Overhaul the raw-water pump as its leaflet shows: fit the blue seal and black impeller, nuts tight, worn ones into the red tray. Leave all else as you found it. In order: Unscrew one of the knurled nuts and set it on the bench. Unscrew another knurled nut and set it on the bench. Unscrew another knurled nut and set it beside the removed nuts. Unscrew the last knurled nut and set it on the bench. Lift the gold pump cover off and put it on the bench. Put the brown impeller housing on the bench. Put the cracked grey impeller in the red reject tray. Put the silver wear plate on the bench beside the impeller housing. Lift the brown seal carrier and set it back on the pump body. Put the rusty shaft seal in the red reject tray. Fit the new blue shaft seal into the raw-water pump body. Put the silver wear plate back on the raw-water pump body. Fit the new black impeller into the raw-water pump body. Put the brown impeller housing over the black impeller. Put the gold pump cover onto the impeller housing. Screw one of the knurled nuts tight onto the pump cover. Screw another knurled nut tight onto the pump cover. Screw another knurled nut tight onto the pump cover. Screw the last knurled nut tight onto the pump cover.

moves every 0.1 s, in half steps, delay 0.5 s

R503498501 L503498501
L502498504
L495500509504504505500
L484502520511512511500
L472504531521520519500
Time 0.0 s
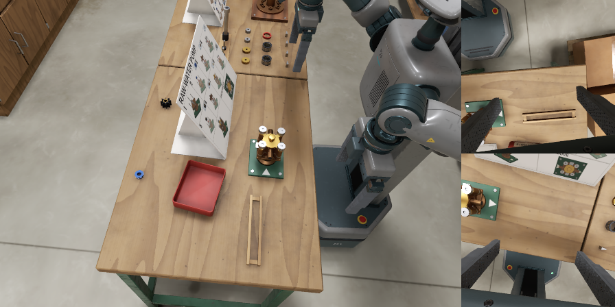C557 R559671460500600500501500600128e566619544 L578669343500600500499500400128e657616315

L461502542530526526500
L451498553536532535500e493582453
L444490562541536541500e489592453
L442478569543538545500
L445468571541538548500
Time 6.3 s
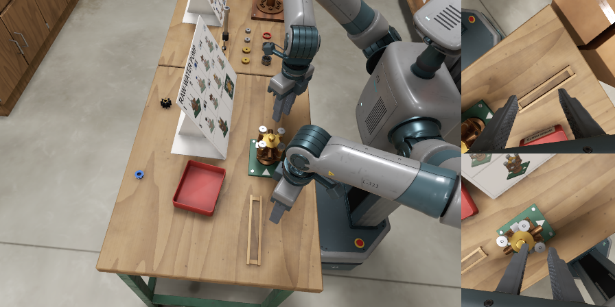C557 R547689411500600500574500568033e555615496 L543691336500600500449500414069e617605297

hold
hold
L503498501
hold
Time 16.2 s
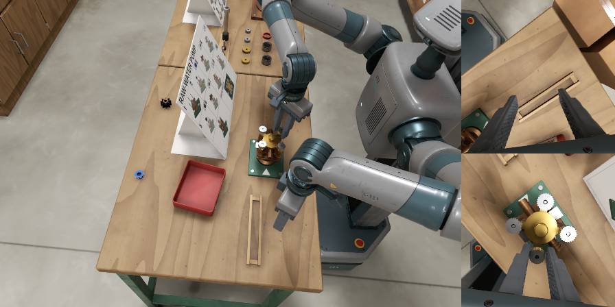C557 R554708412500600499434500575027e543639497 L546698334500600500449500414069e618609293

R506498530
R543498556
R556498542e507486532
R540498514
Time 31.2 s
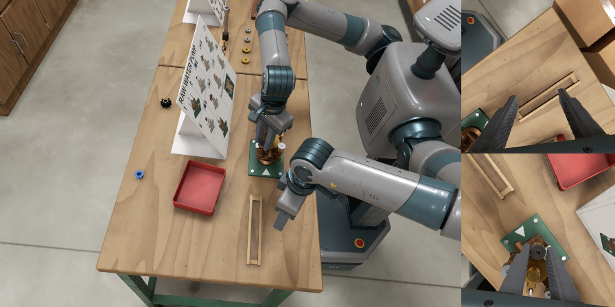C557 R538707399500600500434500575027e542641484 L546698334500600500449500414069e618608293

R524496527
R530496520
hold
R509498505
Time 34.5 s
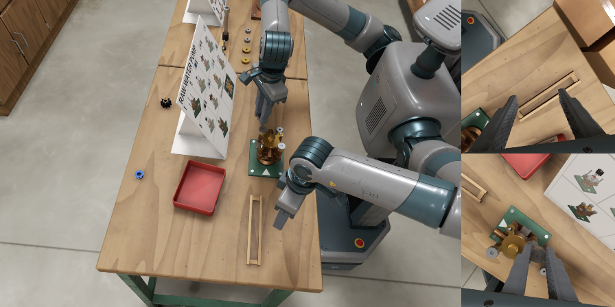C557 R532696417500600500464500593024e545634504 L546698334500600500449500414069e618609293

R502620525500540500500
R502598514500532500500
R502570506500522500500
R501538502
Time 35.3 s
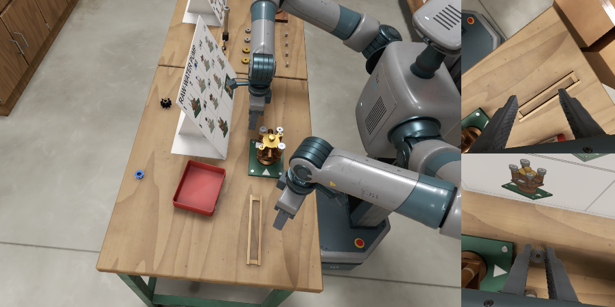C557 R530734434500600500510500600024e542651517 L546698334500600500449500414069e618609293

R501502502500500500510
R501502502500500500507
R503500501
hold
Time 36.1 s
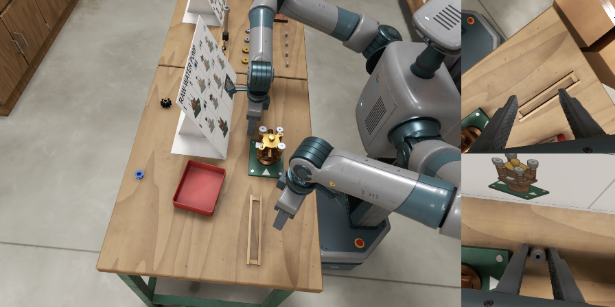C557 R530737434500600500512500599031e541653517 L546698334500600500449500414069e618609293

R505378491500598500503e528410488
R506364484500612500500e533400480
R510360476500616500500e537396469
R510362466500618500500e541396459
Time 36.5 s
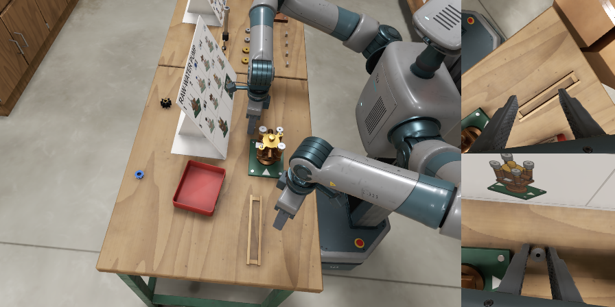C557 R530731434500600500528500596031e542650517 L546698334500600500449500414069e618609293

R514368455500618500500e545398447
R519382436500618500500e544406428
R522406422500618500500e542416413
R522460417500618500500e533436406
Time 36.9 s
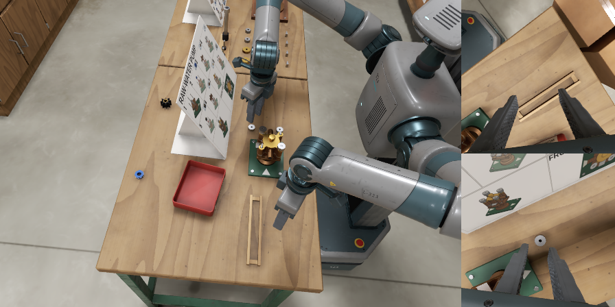C557 R531709431500600500579500561034e547633515 L546698334500600500449500414069e618608293

R520514422500618500500e523458410
R514566444498618501500e513478427
R508592468498614501500
R505590487498596501500
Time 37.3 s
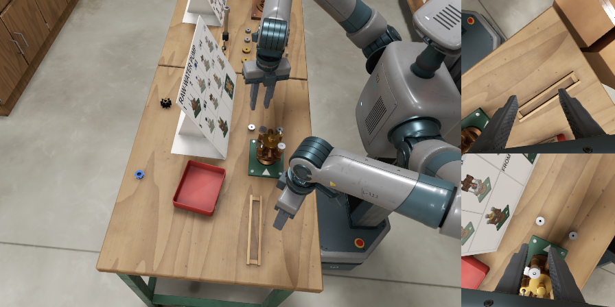C557 R534691420500600500600500497034e555617504 L546698334500600500449500414069e618609293

R504572498499572503500
R503542501499542503500
R503520501501520502466
R503504501500506500500
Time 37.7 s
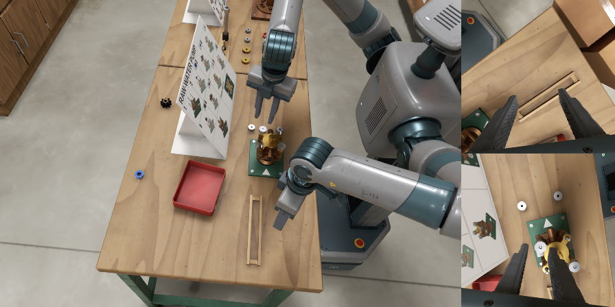C557 R536701411501600500576500436034e558611491 L546698334500600500449500414069e618609293

hold
hold
hold
hold
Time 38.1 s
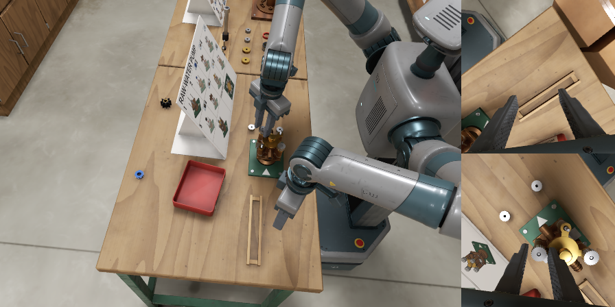C557 R536708411500600500558500419024e559611487 L546698334500600500449500414069e618609293

R502500504500454500500
R502500504500408500500
R502500504500370500500e461554525
R501500502500358500500
R502500504500354500500
R502500504499354498500e462560518
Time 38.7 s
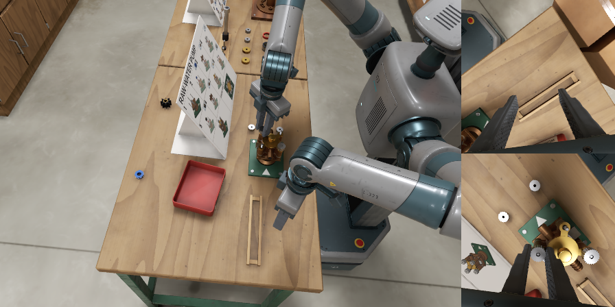C557 R536708411500600500567500426024e558612488 L546698334500600500449500414069e618609293

R502500504499354498500
R502500504499362498510
R501500502500400500503
R498500505500444500500
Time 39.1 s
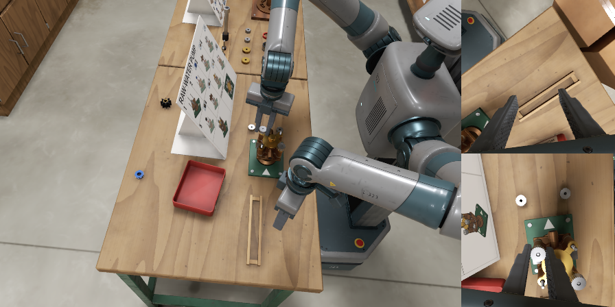C557 R536708410500600500600500497024e552620492 L546698334500600500449500414069e618609293

R485500511
R472498520
R481498527
R500498526e505496522
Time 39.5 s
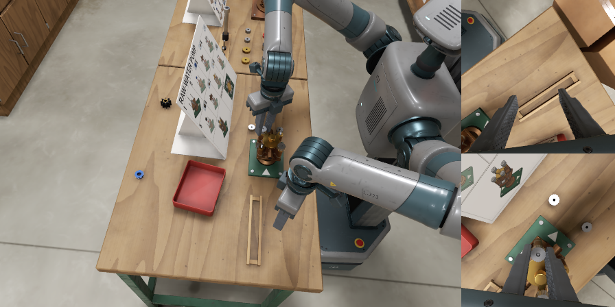C557 R536708411500600500581500559027e547629494 L546698334500600500449500414069e618608293

R532498493e506488493
R554498458e507484458
R544496445
R518496460
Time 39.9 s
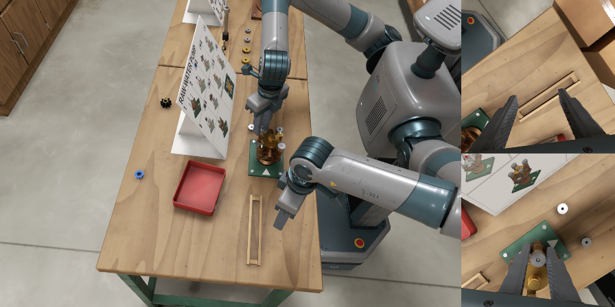C557 R533708414500600500575500566027e546631497 L546698334500600500449500414069e618609293

R476496506
R449498545
R457500559
R485500543
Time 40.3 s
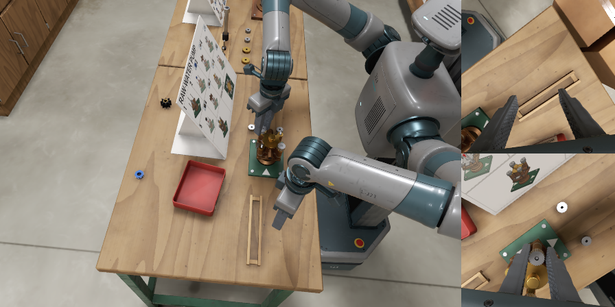C557 R539708408499600500575501566027e547628493 L546698334500600500449500414069e618609293

R529500497
R556498457
R544496445
R516496461e499498457
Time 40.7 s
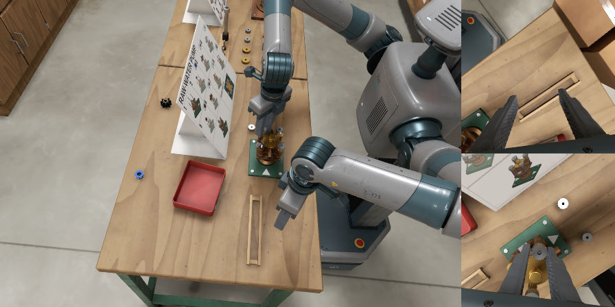C557 R533708414500600500575500566027e546630496 L546698334500600500449500414069e618609293

R474496506e495508498
R447498546e493514535
R458498561e497510551
R485500543
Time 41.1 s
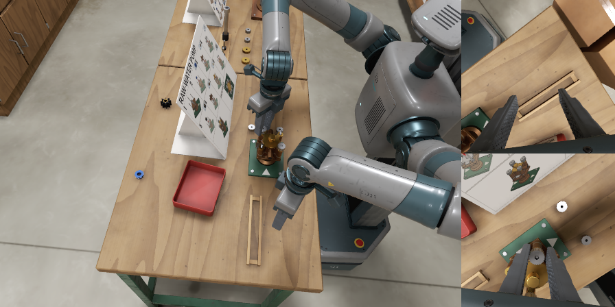C557 R539708408499600500575500566027e547629493 L546698333500600500449500414069e618609293

R527500497
R556498457
R544496445
R516496461
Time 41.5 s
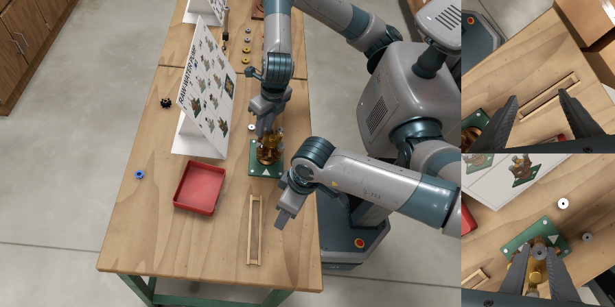C557 R534708413500600500575500566027e546630496 L547698334500600500449500414069e618608293

R474496506
R448498547
R458498561
R485500543e502500542
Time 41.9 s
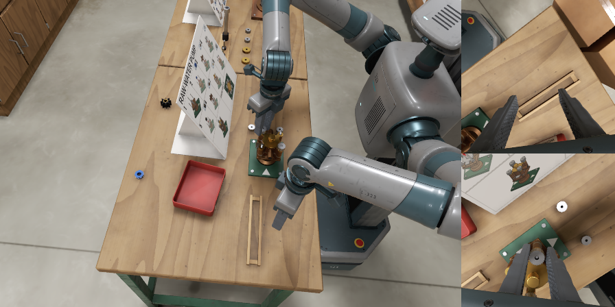C557 R538708409499600500575500566027e547628493 L546698334500600500449500414069e618609293

R529500497e506488498
R556498457e507484458
R544496445e501492445
R516496461e498502458
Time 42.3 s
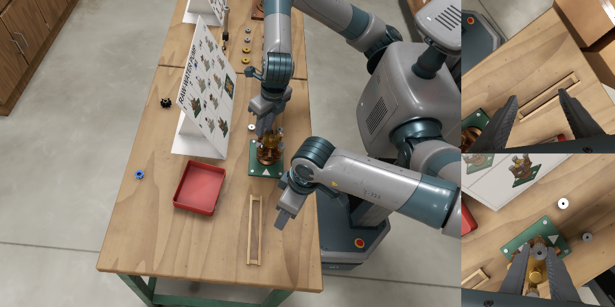C557 R534708413500600500575500566027e546631496 L547698334500600500449500414069e618608293

R474496506
R448498547
R458500561
R483500544
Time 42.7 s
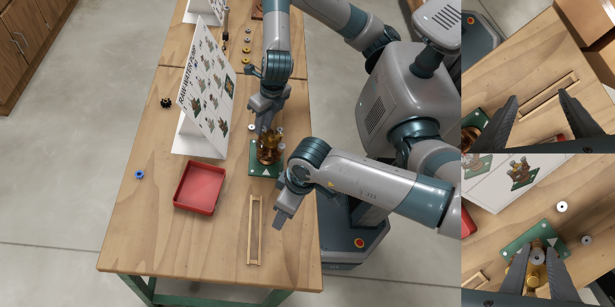C557 R539708408499600500575500566027e547628493 L546698333500600500449500414069e618609293

R527500497
R554498458
R544496445
R516496461
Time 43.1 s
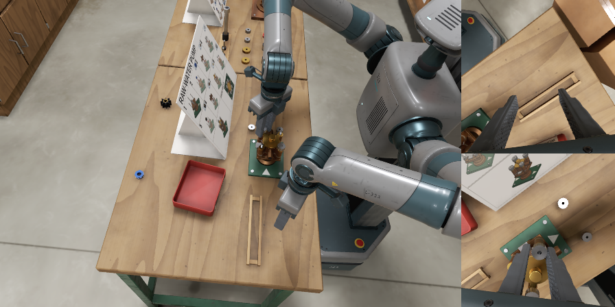C557 R534708413500600500575500566027e547630496 L547698334500600500449500414069e618608293

R474496506e496508495
R449498545
R457498559
R485498543
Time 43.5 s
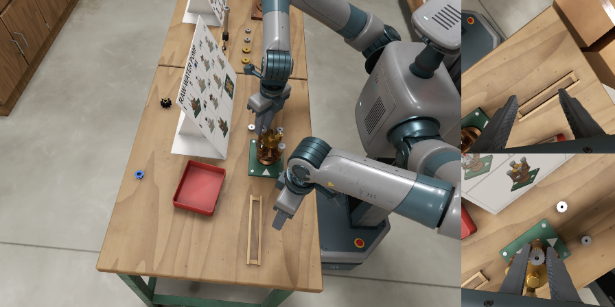C557 R539708408499600500575500566027e547629493 L546698334500600500449500414069e618609293

R527500497
R554498458
R544496445
R516496461
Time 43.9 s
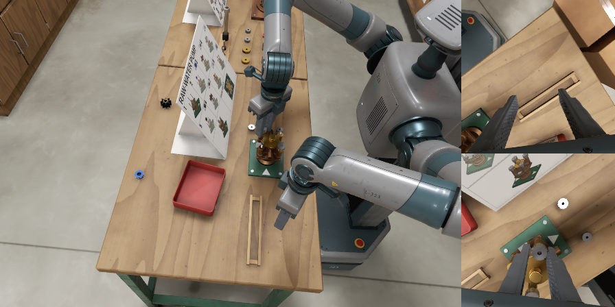C557 R533708413500600500575500566027e547630496 L546698334500600500449500414069e618608293

R474496506
R448498547
R458500561e497508551
R486500545e503498540
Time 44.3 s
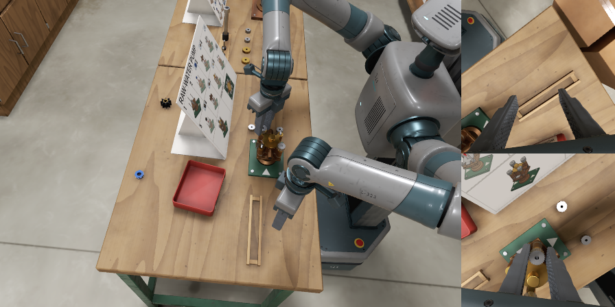C557 R538708409499600500575500566027e547628493 L546698334500600500449500414069e618609293

R531500496e506488498
R556496457e505486461
R542496446e502494447
R513496464e498504460
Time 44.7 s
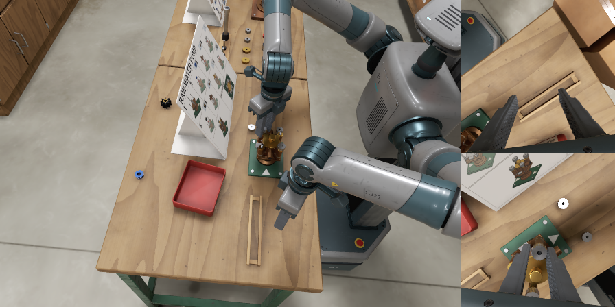C557 R533708414500600500575500566027e546630496 L546698334500600500449500414069e618608293

R471498508e494514500
R447498546e491518536
R459500558e495512550
R485500543e500504541
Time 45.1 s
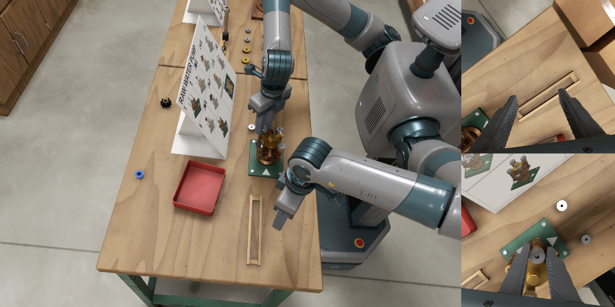C557 R539708408499600500575501566027e547628493 L546698333500600500449500414069e618609293

R513500505e501498508
R525498477e502494480
R522496474
R513498484
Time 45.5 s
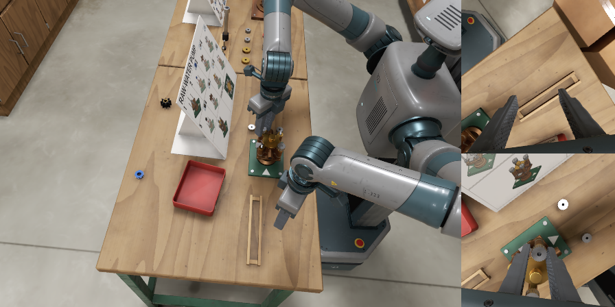C557 R533707414500600500575500566027e547630496 L546698334500600500449500414069e618608294

hold
hold
R501498502500500500473
hold
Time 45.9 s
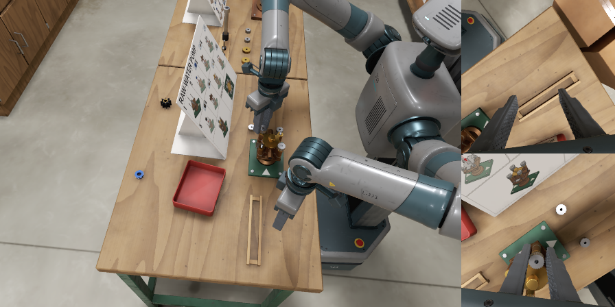C557 R536708411500600500575500566027e547629495 L546698334500600500449500414069e618609293

hold
R503498501
hold
R503496501
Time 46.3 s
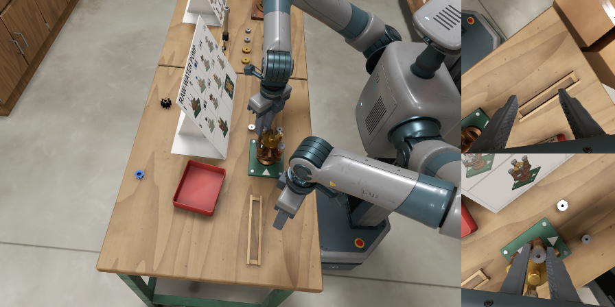C557 R536708411500600500575500566024e547629494 L546698334500600500449500414069e618609293

R503492501
R503490501
hold
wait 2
R502470504497510499500
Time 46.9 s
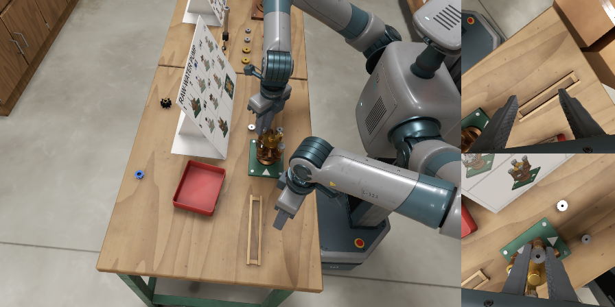C557 R536707411500600501575500566024e547628494 L546698334500600500449500414069e618609293

R504444509498522501500
R509436537500534500500
R516450569500542500500
R521490597500546500500
R525532611500548500500e520494600
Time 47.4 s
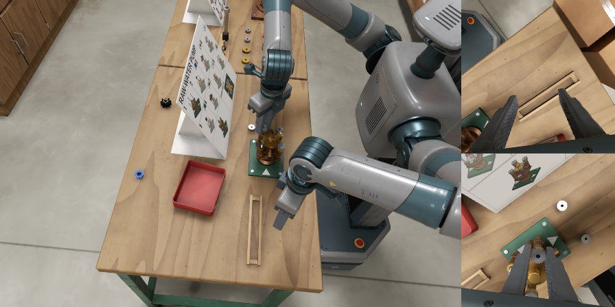C557 R536707411500600500575500566024e547628494 L546698334500600500449500414069e618609293

R525572611499548498500e513510594
R523594603501548497500
R521608593501548497500
R520614585500548500500
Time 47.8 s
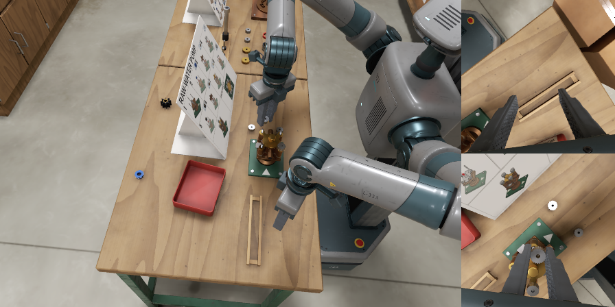C557 R538698419499600500588501547024e552622504 L546698334500600500449500414069e618609293

R518618568500548500500
R514614550500546500500e487542525
R510596530500536500500
R506570515500526500500
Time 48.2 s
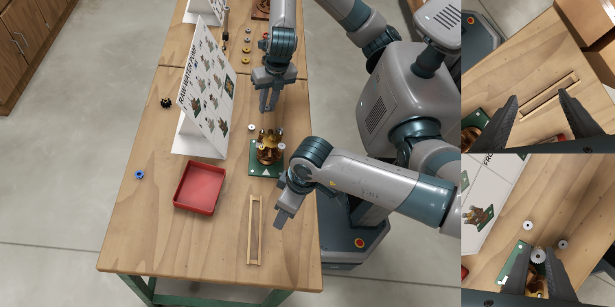C557 R540709435500600500597500524024e553624519 L546698334500600500449500414069e618609293

R504540505
R501518502
hold
hold
